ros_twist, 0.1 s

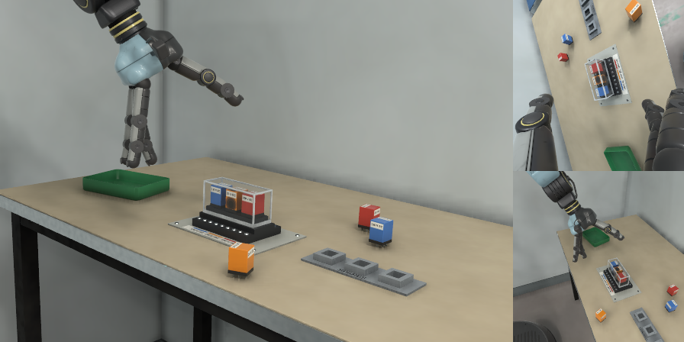R 629 49 197, 45 -31 -84, -80 28 -54, 152, tips 0 -93 176, 30 122 160, 0 90 178, -30 122 160. Camera -40 -765 347, 70 68 -21, 70 -71 4

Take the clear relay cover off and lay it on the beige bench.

twist: {linear: {x: -0.016, y: -0.033, z: -0.037}, angular: {x: 0.87, y: -0.10, z: -0.92}}
gripper: {position: 0.152}
thumb: {thumb_x: 0.000, thumb_y: 0.000, thumb_z: 0.000}
index: {index_x: 0.000, index_y: -0.012, index_z: 0.010}
middle: {middle_x: 0.000, middle_y: 0.000, middle_z: 0.000}
ring: {ring_x: 0.000, ring_y: -0.012, ring_z: 0.010}
